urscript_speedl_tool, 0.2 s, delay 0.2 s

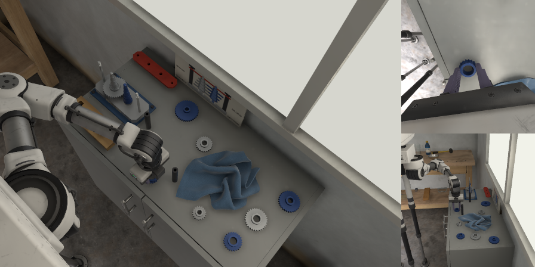R -73 1058 369, 0 100 1, 66 -1 75, 35. Base. Camera 1081, 7 90 44, 100 -7 0

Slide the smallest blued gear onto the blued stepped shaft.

speedl(in_tool([0.090, 0.048, -0.132, 0.00, 0.00, 0.00]), a=5)
rq_move(255)
set_base([0.000, 0.000, 0.00])
